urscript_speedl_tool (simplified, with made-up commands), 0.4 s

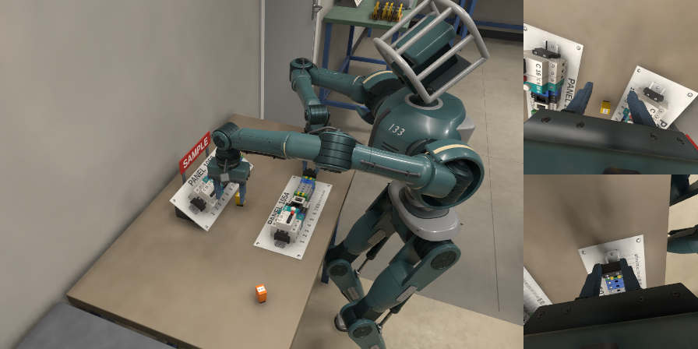R 174 839 1137, 0 100 1, 93 0 -37, 33. L -88 785 920, 0 100 0, -96 0 27, 62. Base. Camera 915, 0 61 79, 100 -1 0

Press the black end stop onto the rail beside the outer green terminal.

right: speedl(in_tool([-0.003, 0.003, 0.006, 0.00, 0.00, 0.00]), a=5)
right: rq_move(204)
left: speedl(in_tool([0.000, 0.000, 0.000, 0.00, 0.00, 0.00]), a=5)
left: rq_move(111)
set_base([0.000, 0.000, 0.000])
